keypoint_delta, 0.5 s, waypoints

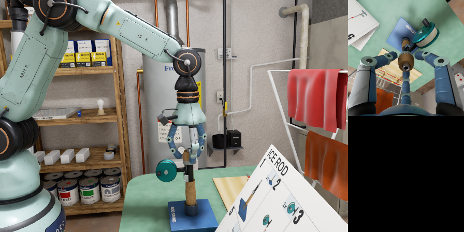R 33 241 682, -1 100 0, -21 0 98, 45, tips 0 -30 147, 26 15 147, -26 15 147. Base. Camera 1319, -1 19 98, 100 4 0

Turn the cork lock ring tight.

R500500500528501530472500470t500506500i496497500m505497500 B500500500
